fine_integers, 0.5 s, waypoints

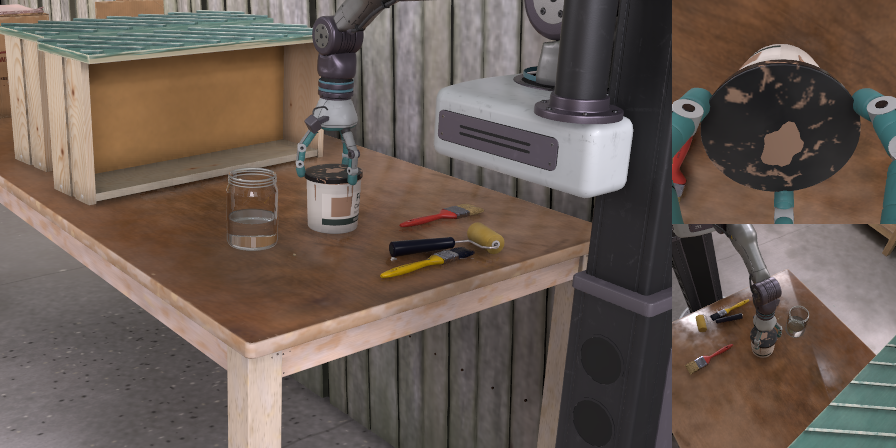R 556 -19 102, 1 0 -100, 100 -4 1, 94, tips 0 -55 124, 46 26 125, -46 27 125. Camera -637 923 524, 74 -59 -32, -62 -79 3
55570,-1922,10205,22610,21677,115,9425,0,-5482,12419,4587,2648,12537,-4649,2684,12452

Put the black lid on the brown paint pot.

55576,-1909,10352,22607,21674,119,9893,0,-5825,12418,4907,2860,12544,-4903,2815,12445
